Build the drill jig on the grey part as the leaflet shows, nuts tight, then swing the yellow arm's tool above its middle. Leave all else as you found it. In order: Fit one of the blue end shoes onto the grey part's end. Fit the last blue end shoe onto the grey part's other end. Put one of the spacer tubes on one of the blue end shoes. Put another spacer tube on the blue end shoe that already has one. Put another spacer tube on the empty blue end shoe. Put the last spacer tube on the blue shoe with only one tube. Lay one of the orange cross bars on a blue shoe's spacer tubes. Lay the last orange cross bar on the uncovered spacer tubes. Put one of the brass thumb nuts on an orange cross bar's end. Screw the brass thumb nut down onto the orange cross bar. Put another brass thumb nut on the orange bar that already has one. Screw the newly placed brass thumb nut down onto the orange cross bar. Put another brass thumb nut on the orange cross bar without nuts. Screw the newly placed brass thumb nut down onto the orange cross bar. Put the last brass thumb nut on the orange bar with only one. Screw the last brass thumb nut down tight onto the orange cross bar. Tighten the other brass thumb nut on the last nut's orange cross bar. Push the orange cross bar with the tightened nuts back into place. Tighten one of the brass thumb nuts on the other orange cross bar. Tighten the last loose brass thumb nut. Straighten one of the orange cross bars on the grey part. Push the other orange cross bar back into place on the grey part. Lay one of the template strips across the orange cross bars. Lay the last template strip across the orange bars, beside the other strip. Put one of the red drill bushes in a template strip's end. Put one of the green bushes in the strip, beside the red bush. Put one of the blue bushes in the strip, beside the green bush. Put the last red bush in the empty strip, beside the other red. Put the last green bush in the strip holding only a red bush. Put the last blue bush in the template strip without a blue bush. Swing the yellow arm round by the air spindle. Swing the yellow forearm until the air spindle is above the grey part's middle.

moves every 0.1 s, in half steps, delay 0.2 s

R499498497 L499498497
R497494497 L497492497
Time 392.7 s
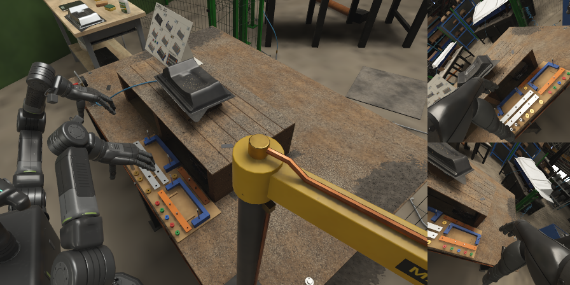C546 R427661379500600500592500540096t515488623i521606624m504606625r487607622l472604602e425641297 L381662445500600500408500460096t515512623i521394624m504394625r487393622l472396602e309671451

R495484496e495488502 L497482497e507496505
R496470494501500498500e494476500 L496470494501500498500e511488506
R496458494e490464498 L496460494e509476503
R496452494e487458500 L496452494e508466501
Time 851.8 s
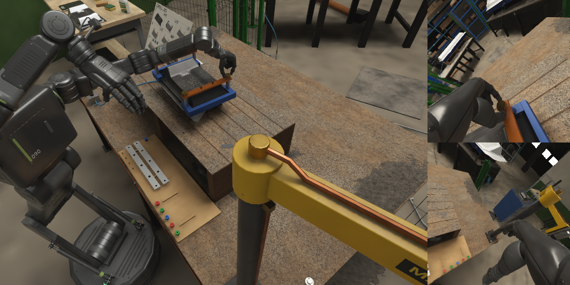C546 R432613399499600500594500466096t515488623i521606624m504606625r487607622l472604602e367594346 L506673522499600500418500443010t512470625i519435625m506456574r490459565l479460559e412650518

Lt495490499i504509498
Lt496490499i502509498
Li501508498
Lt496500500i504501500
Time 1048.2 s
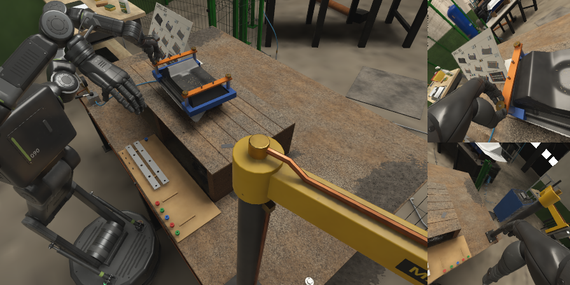C546 R431613399500600500594500466096t515488623i521606624m504606625r487607622l472604602e366593345 L416674561499600501468500405016t518468623i524437625m505437625r489457556l478458551e331607541

L501498496500524500500
L501498496500524500500
L501498496500524500500t494475490
L501498496500524500500
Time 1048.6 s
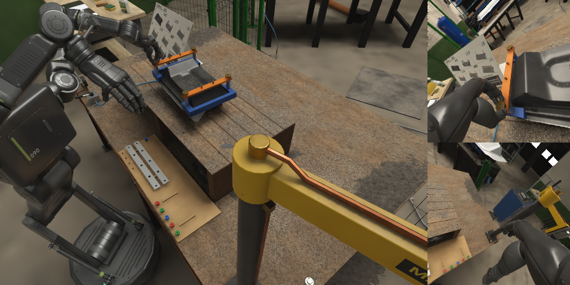C546 R431612399500600500594500466096t515488623i521606624m504606625r487607622l472604602e366593345 L416674561500600501453500412016t518468623i524437625m505436625r489457556l478458551e326609541

L501498496500522500500
L501498496500516500500
L501498496500510500500
L499498497500508500500
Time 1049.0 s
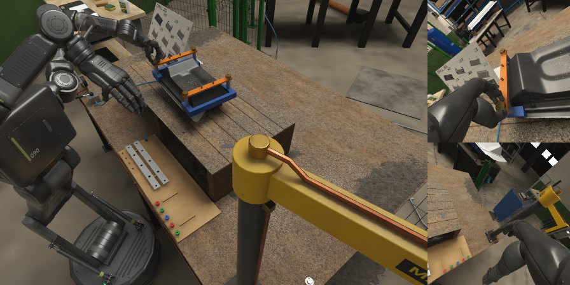C546 R431612399500600500594500466096t515488623i521606624m504606625r487607622l472604602e366593345 L416674561500600500441500419016t518468624i524439624m505436625r489457556l478458551e323610541

L499498497500508500500t493475490i498509497
L501498498500510500500
L501498496500512500500
L500498496500518500500
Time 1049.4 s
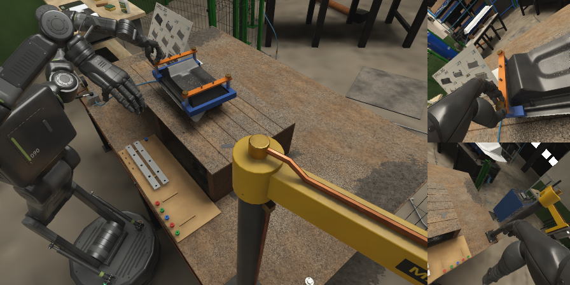C546 R431613399500600500594500466096t515488623i521606624m504606625r487607622l472604602e366593345 L416674561500600500437500422015t518468624i524439624m505436625r489457556l478458551e322610541

L501498498500520500500
L501498498500516500500t492477490m501516493
L501498498500510500500
L501498496500508500500t491477490i498508497m501515493
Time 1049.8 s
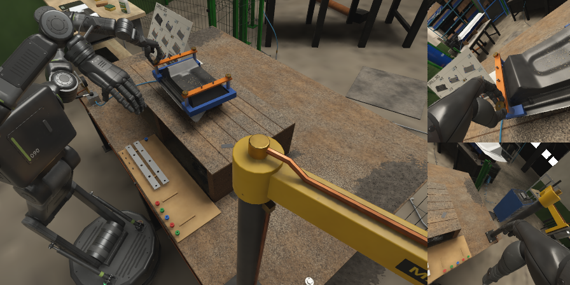C546 R431612399500600500594500466096t515488623i521606624m504606625r487607622l472604602e366593345 L416674561500600500429500429015t518467624i524439624m505436625r489457556l478458551e320612541

L501498496500510500500m501514494
L501498496500510500500
L501498496500510500500t491476490m500516493
L501498498500498500500
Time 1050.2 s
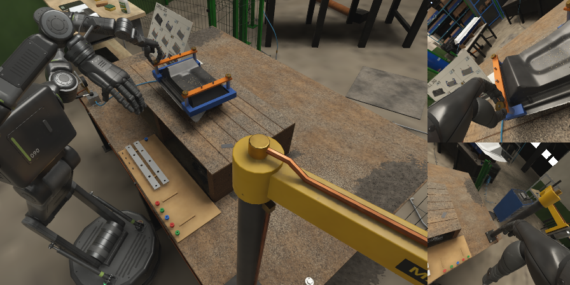C546 R431612399500600500594500466096t515488623i521606624m504606625r487607622l472604602e366593345 L416674561500600500425500433016t517468624i524439624m506435625r489457556l478458551e319612541

L501498498500494500500
L501498496
hold
hold
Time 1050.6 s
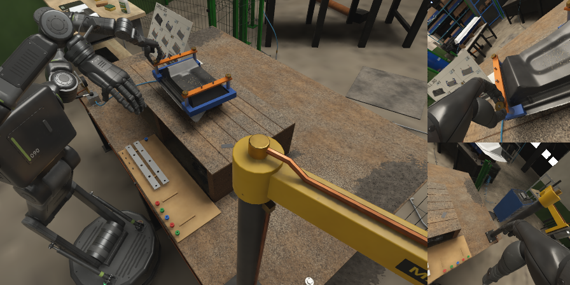C546 R431612399500600500594500466096t515488623i521606624m504606625r487607622l472604602e366593345 L416674561500600500427500432016t516468624i524440624m506435625r489457556l478458551e320612541

L500498496500508500500
L500498496500516500500
L501498496500518500500
L501498498500518500500
hold
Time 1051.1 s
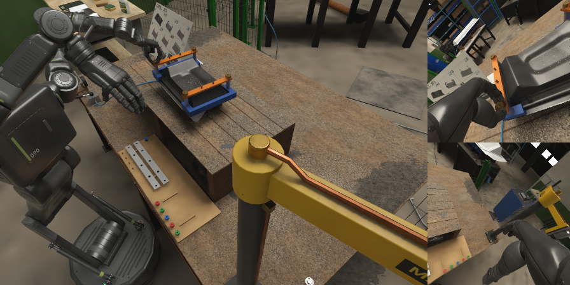C546 R431612399500600500594500466096t515488623i521606624m504606625r487607622l472604602e366593345 L416674561500600500423500436016t516468624i524440624m506435625r489457556l478458551e318613541

Lt492475489
L501498496
hold
L501498496500500500500
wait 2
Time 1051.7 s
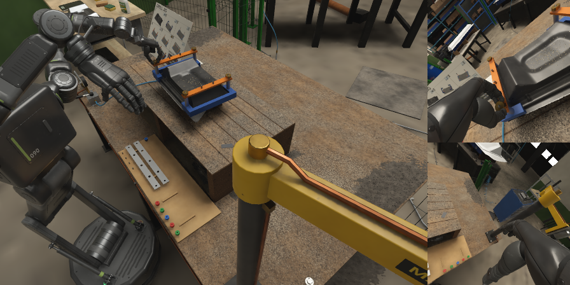C546 R431612399500600500594500466096t515488623i521606624m504606625r487607622l472604602e366593345 L416674561500600500420500441016t516468624i524440624m506435625r489457556l478458551e318614541

Lt491475489i498507498m500518492
hold
L501498496500500500500t495482494i499505499m500512495
L501498496500490500500t498495499i500502500m499504499
L501498496500480500500t500501500i500499500m499500500
L501498496500476500500m500499500
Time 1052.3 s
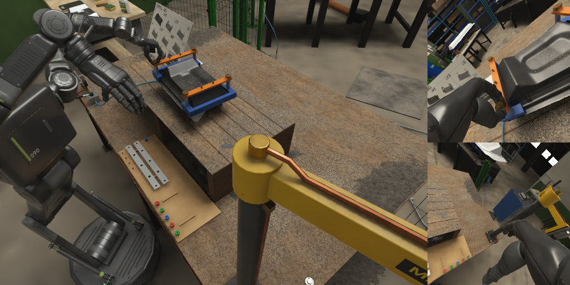C546 R431612399500600500594500466096t515488623i521606624m504606625r487607622l472604602e366593345 L416674561500600500422500438017t516468624i524439625m506434625r489457556l478458551e318613541

L501498498500476500500t500502500i500498500m500498500
Lt500502500i500497500m500498500
L501498498t500507500i500493500m500495500r500501502l500501501
L501494496500510500500t499507500i500491500r500502504l500501504
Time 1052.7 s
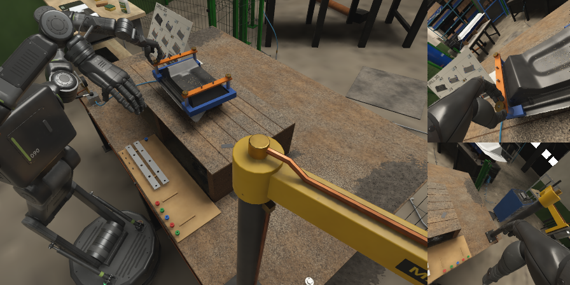C546 R431613399500600500594500466096t515488623i521606624m504606625r487607622l472604602e366593345 L416674561500600500432500427022t516471624i524436625m506432626r489457556l478458551e321611540

L501484496500520500500i500494500m500498499r501503505l500501503
L501468498500516500500r500501506l501501505
L503456497500504500500i500500501l501500503e496514505
L520452497500494500500r500500504l500500503e518518515
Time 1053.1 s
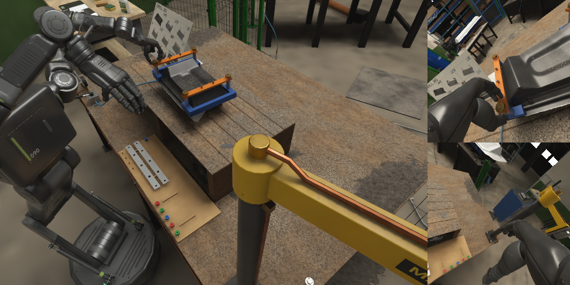C546 R431612399500600500594500466096t515488623i521606624m504606625r487607622l472604602e366593345 L416671561500600500426500433034t516477624i524428625m506428625r490460561l478460555e319611540

L546454496500486500500l500500502e552506520
L581466496500474500500e590490521
L606478497500464500500t500501500r500500501
L618490497502460501500l501500501
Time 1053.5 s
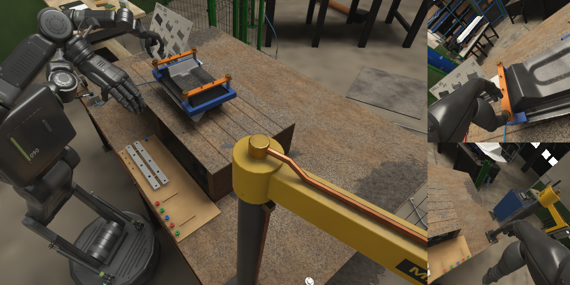C546 R431612399500600500594500466096t515488623i521606624m504606625r487607622l472604602e367593345 L424662561500600500432500426034t515478624i524429626m506428625r490460565l478460558e328612543

L616498505502460501500
L607510521500460500500l500501501e636526502
L594516539501460498500l500501501e624536495
L569510556501464498500e600534490
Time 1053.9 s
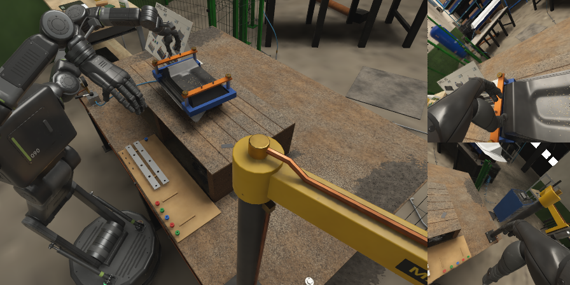C546 R431613399500600500594500466096t515488623i521606624m504606625r487607622l472604602e366593345 L448662562499600500456499410035t515478624i524429626m506428625r490460566l479460559e357615545

L548502565501468498500
L532496568503472499500
L525498569503474499500
L525496571503474499500
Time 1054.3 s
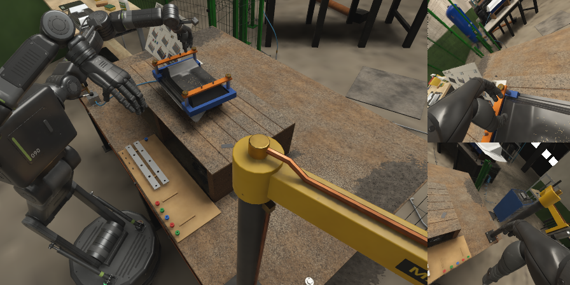C546 R431613399500600500594500466096t515488623i521606624m504606625r487607622l472604602e366593345 L459664575499600499478499402035t515478624i524429626m506428625r490460566l478461560e375620543

L521502563503478499500
L517518545503484499500
L511524528503492497500
L504514512503496497500
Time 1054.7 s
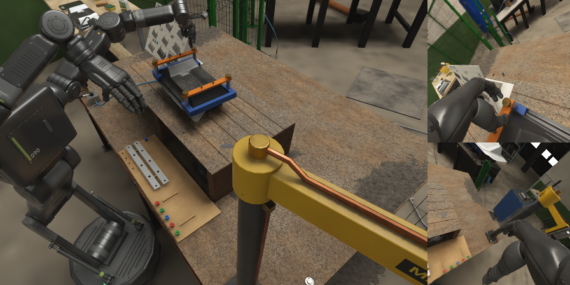C546 R431613399500600500594500466096t515488623i521606624m504606625r487607622l472604602e366593345 L464667588499600499494499400035t515478624i524429626m506428625r490460566l478461560e387620536

hold
hold
hold
hold
